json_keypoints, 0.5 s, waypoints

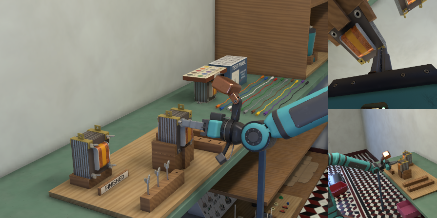R 718 183 182, 99 15 0, -14 94 32, 2. Base. Camera -61 1214 653, 61 -73 -31, -77 -64 -3
{"arm": {"points": [599.3, 164.6, 182.2, 719.5, 172.2, 178.7, 716.3, 193.0, 185.9]}, "base": [0.0, 0.0, 0.000]}

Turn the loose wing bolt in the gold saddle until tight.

{"arm": {"points": [599.4, 163.9, 182.8, 718.5, 179.3, 173.2, 717.6, 184.7, 192.7]}, "base": [0.1, -0.1, 0.000]}
